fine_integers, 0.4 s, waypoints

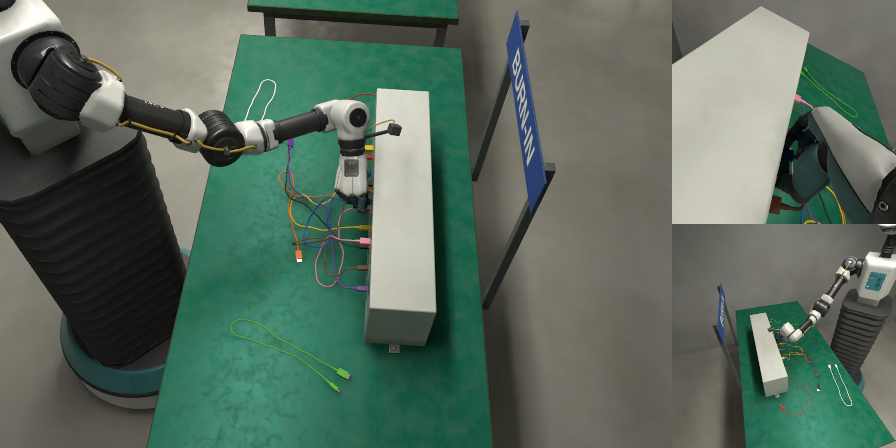R 494 -481 111, 17 -17 -97, -76 -65 -2, 6, tips 15 31 108, 18 59 110, 7 45 63, -10 43 55, -22 42 51. Base. Camera -181 -1122 1344, 39 42 -82, 77 -64 3
49435,-48106,11050,27625,-12706,3412,590,1488,3122,10758,1793,5930,10994,671,4494,6280,-1005,4321,5549,-2185,4190,5085,0,0,0

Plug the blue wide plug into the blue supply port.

49451,-48127,11028,27591,-12656,3476,1720,1620,2645,10688,1685,6801,10789,671,4463,6973,-999,4069,6324,-2087,3941,5752,-50,-30,-1
